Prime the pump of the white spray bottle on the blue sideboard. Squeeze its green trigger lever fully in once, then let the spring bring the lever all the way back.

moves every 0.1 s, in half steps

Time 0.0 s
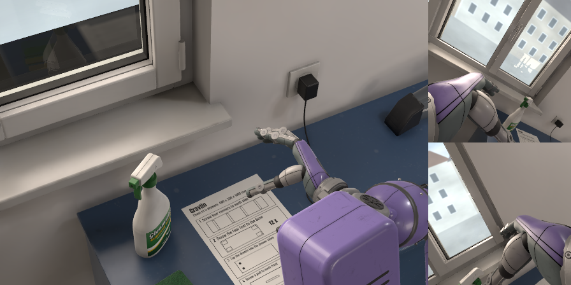C549 R519745453411537525515473595096t515488623i521606624m504606625r487607622e612778447 L446762382557535574576512436096t515512623i521394624m504394625r487393622e453819308

hold
R486506501500504496500
R462518505501510492500
R436528507501516486500
R418538508501522482500
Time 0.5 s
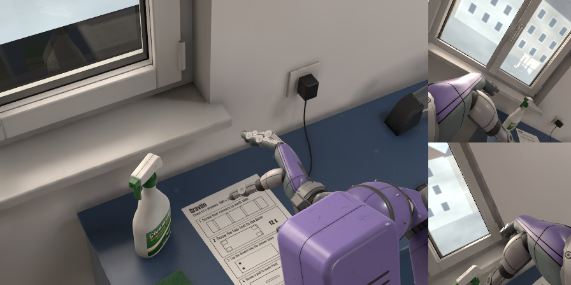C549 R511750454416543532521471593096t515488623i521606624m504606625r487607622e602777449 L446762382557535574576512436096t515512623i521394624m504394625r487393622e453819308

R410542508501524480500e384476500
R406544509500526478500e383474492
R407542511502526478500e387478484
R410542508503524480500e392484476
R418538508501522482500e406486473
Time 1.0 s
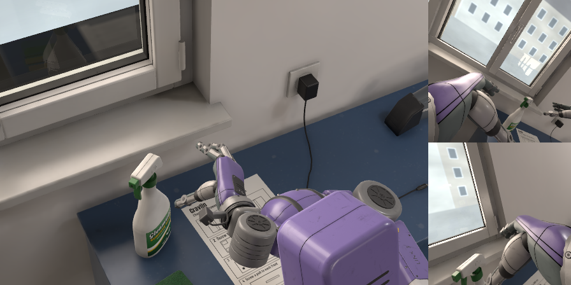C549 R490760457433556548534465587096t515488623i521606624m504606625r487607622e573772446 L446762382557535574576512436096t515512623i521394624m504394625r487393622e453819308

R434530507501518486500
R460518505501510490500
R484510503500504496500
hold
hold
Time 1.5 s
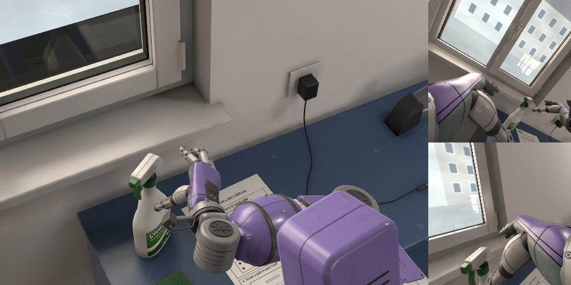C549 R481765458442561554539463584096t515488623i521606624m504606625r487607622e562771442 L446762382557535574576512436096t515512623i521394624m504394625r487393622e453819308

R496502502
R479520518500498500500
R460538535500496500500
R453546541
R457544537t500501500r500499500e483512491
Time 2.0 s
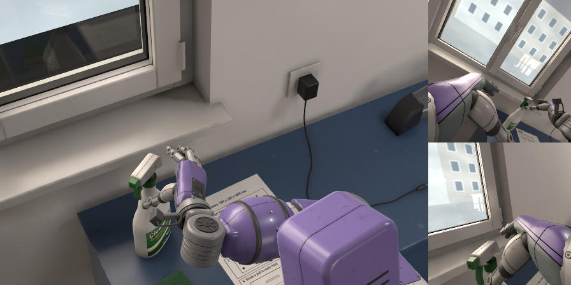C549 R473772465441561553538463585096t515488623i521606624m504606625r487607622e561775441 L446762382557535574576512436096t515512623i521394624m504394625r487393622e453819308

R466536531i500499500m500499500
R474528526t500502501i500498501m500497500r500497500
R481520517t500502501i500498501m500497500
R489510509
R496504504
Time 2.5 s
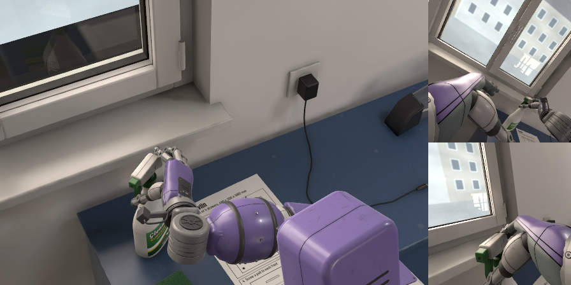C549 R468777470441561553538463585096t515491624i521604625m504603625r488603622e558776440 L446762382557535574576512436096t515512623i521394624m504394625r487393622e453819308

Ri500499500
hold
Rt500503500i500501500m500497500r500497500
Rt500509500m500492500r500492500
Rt500512500m500488500r500488500
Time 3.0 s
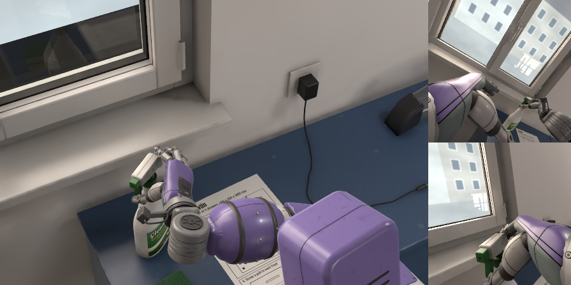C549 R468778470441560553538463585092t515495624i521604625m504600625r488600622e558777440 L446762382557535574576512436096t515512623i521394624m504394625r487393622e453819308

Rt500504500m500488500r500488500
Rt500500501m500498500r500494500
Rt500519501i499489503m500496500r500503500
Rt501538499i499480504m500492500
Rt502551493i499474504m500487499
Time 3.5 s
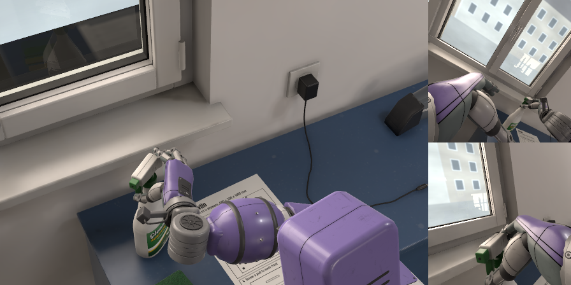C549 R468778470441560553538462585077t512504625i522600626m504592625r488594622e558777440 L446762382557535574576512436096t515512623i521394624m504394625r487393622e453819308

Ri499475503m500487499
Rt508543492i498475503m500488499r500499500
Ri498476502m500489499
Rt508544492i497477502
hold
